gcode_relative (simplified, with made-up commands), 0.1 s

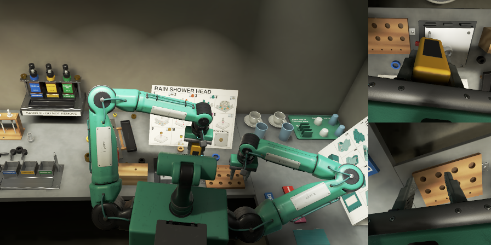R 341 -252 115, 1 0 -100, 0 100 0, 50. L 369 -51 222, -1 1 -100, 4 100 1, 42. Base. Camera -611 53 1306, 73 -3 -69, 5 -99 9

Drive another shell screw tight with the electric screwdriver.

T2 G91 G1 X0.0 Y0.0 Z0.0 A0.0 B0.0 C0.0 S31.8
